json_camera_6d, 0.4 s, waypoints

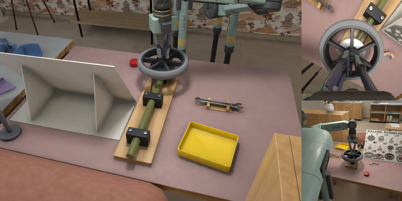R 45 -180 974, 3 75 66, -96 22 -20, 12. Base. Camera 1459, -3 -75 -66
{"arm": {"position": [0.045, -0.180, 0.974], "rotation": [0.295, 0.627, -0.721, -0.955, 0.217, -0.201], "gripper": 0.012}, "base": [0.000, 0.000, 0.000]}

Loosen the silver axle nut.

{"arm": {"position": [0.044, -0.180, 0.973], "rotation": [0.936, 0.213, -0.279, -0.350, 0.624, -0.698], "gripper": 0.000}, "base": [0.000, 0.000, 0.000]}
